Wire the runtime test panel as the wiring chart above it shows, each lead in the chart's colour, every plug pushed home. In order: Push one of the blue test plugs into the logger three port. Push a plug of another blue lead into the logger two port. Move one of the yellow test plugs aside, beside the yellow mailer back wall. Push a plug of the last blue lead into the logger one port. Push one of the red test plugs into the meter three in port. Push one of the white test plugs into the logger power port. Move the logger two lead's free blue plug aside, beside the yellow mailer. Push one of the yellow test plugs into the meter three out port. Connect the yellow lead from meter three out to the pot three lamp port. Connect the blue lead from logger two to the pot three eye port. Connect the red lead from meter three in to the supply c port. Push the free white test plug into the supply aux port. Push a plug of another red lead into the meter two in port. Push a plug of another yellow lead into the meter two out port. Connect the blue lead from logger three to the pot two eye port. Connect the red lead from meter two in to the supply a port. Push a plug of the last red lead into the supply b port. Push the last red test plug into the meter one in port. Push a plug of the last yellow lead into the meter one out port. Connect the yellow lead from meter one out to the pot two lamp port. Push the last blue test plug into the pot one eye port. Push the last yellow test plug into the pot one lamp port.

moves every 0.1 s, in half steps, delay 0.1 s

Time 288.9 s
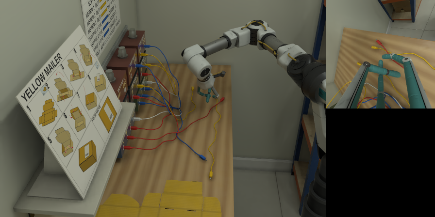C532 R550741666531579553460561432038t500553654i510506700m491506700e600667677

R526510544500540500500
R525508540500532500500e513460499
R520506527e509464499
R512500513502510501500
hold
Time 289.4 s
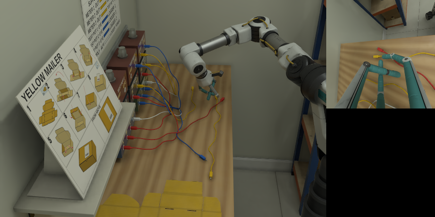C532 R554743672540579547449562440038t500553654i510506700m491506700e603662677

R504496500
hold
hold
hold
R517516507500492500500
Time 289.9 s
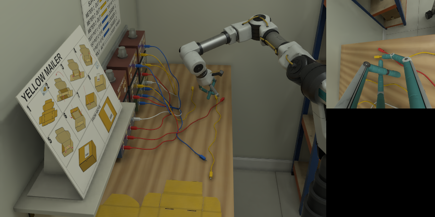C532 R555742672540579547448562440038t500553654i510506700m491506700e603662677

R529534514500484500500
R542548519500476500500
R543552517499476502500
R534552511497482501500
R521548506
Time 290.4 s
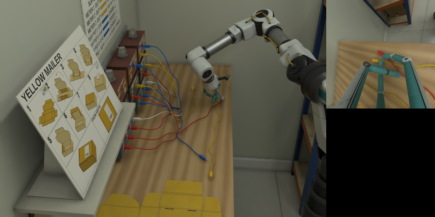C532 R561752676533579552457562434038t500553654i510506700m491506700e607655677

R510532502
R504518500500500500500
hold
Ri499503500
Ri499505501
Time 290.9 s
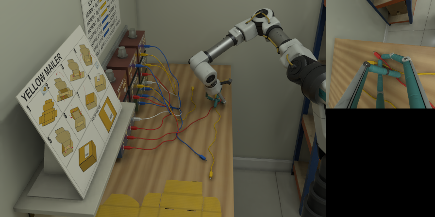C532 R562756676532579552458561433036t500553654i509504699m491503699e607656677

Ri499507501
Ri499508502
Ri500510502
Ri488498496m516493493
Ri480493492
R502504501i481493492m518492492
Rm521496491
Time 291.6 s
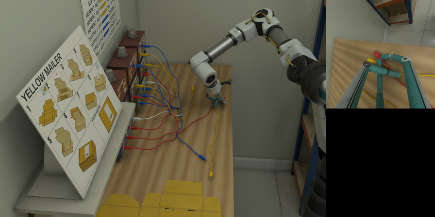C532 R562757676533579552458561433032t500553654i507501698m493498697e607656677

hold
Rm521499492
hold
hold
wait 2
R503478499
